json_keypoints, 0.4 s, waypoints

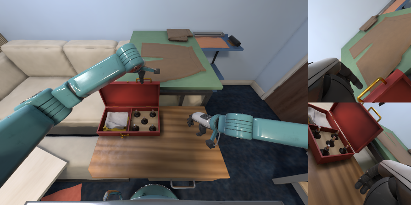R 402 -194 853, 0 0 -100, 91 42 0, 40, tips 15 19 124, 21 74 125, 4 74 125. L 615 60 992, 16 1 -99, -99 0 -16, 22, tips 15 -21 125, 15 -72 125, 6 -43 74. Base. Head 0 50. Camera 148 0 1351, 64 0 -77, 0 -100 0
{"right": {"points": [401.3, -193.4, 972.8, 374.6, -206.3, 852.7, 429.0, -181.2, 852.9], "thumb": [14.8, 19.1, 124.5], "index": [21.3, 74.2, 125.5], "middle": [4.2, 74.0, 124.9]}, "left": {"points": [596.0, 59.2, 1110.7, 594.6, 59.8, 989.0, 635.8, 59.9, 995.6], "thumb": [15.3, -21.1, 124.6], "index": [14.8, -72.2, 125.4], "middle": [6.3, -43.4, 74.1]}, "base": [0.0, 0.0, 0.000], "head": [-0.001, 0.871]}

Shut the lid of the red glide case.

{"right": {"points": [401.2, -193.5, 972.3, 374.4, -206.5, 852.2, 429.0, -181.1, 852.4], "thumb": [15.0, 19.4, 124.4], "index": [21.2, 73.9, 125.4], "middle": [4.2, 73.9, 124.9]}, "left": {"points": [639.8, 60.5, 1075.2, 639.4, 60.6, 953.3, 681.0, 60.5, 960.5], "thumb": [15.4, -21.0, 124.6], "index": [14.6, -72.4, 125.4], "middle": [6.2, -43.3, 73.3]}, "base": [-0.1, 0.4, 0.000]}
